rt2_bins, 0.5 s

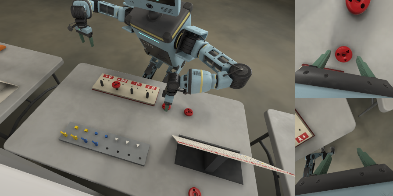R 400 -391 182, 0 0 -100, 16 -99 0, 80. L 354 326 34, 0 1 -100, 91 41 0, 80. Base. Camera 881 545 788, -50 -36 -79, -64 76 6

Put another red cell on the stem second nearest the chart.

0 128 128 128 128 128 128 70 128 128 113 128 129 130 162 128 128 128
